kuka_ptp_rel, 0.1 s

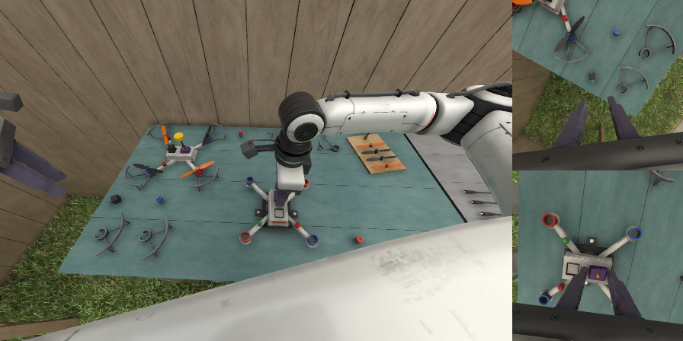R joints 80 42 -86 125 81 -91 9, 353 -135 88, 2 1 -100, 96 -27 2, 42. L joints 93 67 -87 93 92 -96 -41, 467 402 162, 0 0 -100, -92 -39 0, 42. Torso joints 354. Base. Camera 142 -17 514, 58 -14 -80, -23 -97 0

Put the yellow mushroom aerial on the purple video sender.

R: PTP_REL {A1 1.22, A2 -0.19, A3 1.13, A4 0.17, A5 1.84, A6 -1.12, A7 0.28}
